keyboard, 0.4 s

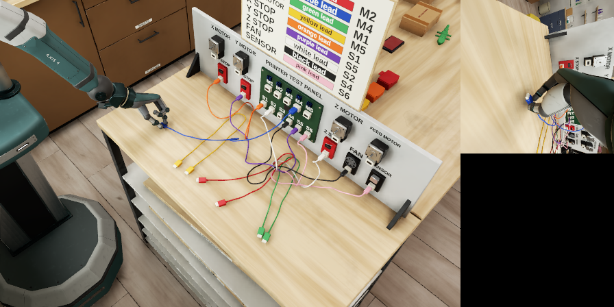R -229 989 909, 45 83 -34, 60 0 80, 0, tips 14 36 124, 16 58 125, 6 44 74. Base. Camera 1009, -1 78 62, 100 1 0

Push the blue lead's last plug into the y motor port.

> f2 i3 e2 l3 thumb 0 4 -1 index 1 -3 -1 middle 1 0 -3
